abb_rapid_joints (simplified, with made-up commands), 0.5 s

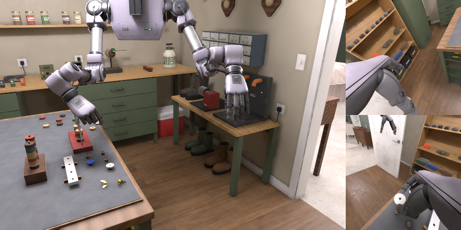R joints 25 -3 83 38 -97 -32, 519 -116 168, -34 24 -91, 65 76 -4, 13, tips 14 27 124, 22 66 125, 5 43 65, -12 41 57, -27 38 53. L joints 24 25 91 25 -78 0, 592 425 254, 0 0 -100, -100 0 0, 96, tips 15 12 123, 26 -105 124, 5 -106 125, -16 -106 122, -40 -102 103. Torso joints 754. Base. Camera 1496 253 584, -93 -4 -36, -5 100 0
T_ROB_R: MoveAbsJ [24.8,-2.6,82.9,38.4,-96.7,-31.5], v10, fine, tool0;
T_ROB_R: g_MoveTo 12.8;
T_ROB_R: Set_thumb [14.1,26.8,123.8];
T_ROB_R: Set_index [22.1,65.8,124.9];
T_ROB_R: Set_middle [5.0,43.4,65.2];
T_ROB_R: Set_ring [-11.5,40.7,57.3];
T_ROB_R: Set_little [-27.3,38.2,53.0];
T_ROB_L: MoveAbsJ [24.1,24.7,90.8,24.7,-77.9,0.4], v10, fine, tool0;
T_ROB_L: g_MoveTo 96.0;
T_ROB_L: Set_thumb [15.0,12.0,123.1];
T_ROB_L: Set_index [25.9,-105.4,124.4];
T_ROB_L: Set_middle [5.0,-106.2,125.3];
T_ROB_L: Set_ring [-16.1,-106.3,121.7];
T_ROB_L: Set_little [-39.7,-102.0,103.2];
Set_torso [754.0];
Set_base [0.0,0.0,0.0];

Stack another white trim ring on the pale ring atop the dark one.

T_ROB_R: MoveAbsJ [10.6,14.9,105.5,53.3,-94.5,-15.8], v300, fine, tool0;
T_ROB_R: g_MoveTo 0.1;
T_ROB_R: Set_thumb [17.1,36.8,121.8];
T_ROB_R: Set_index [21.2,56.1,122.1];
T_ROB_R: Set_middle [5.0,44.4,62.7];
T_ROB_R: Set_ring [-11.4,41.1,56.5];
T_ROB_R: Set_little [-27.2,39.0,51.6];
T_ROB_L: MoveAbsJ [24.0,24.6,90.9,24.6,-77.9,0.4], v10, fine, tool0;
Set_base [0.1,0.2,0.0];
